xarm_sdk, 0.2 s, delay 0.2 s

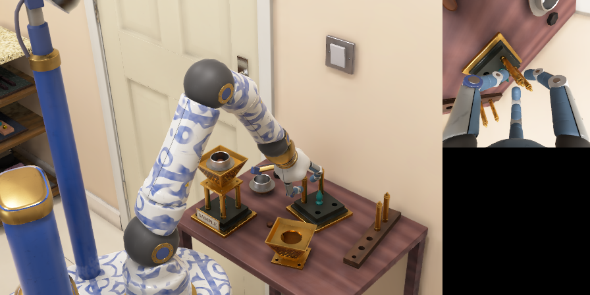R 526 227 110, 49 33 -81, 67 45 59, 31, tips 0 -23 146, 21 12 146, -20 12 147. Camera -175 -1080 1171, 29 79 -54, 92 -38 -5
arm.set_servo_cartesian([526.0, 227.2, 109.8, 143.7, 0.1, 124.2])
arm.set_gripper_position(188)
arm.move_thumb(0.0, -23.5, 146.1)
arm.move_index(21.0, 11.9, 146.2)
arm.move_middle(-20.4, 11.6, 146.6)

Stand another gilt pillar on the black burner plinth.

arm.set_servo_cartesian([537.8, 195.9, 146.2, 143.2, 0.4, 123.1])
arm.set_gripper_position(187)
arm.move_thumb(0.0, -23.6, 146.1)
arm.move_index(21.0, 12.1, 146.2)
arm.move_middle(-19.8, 11.1, 146.5)
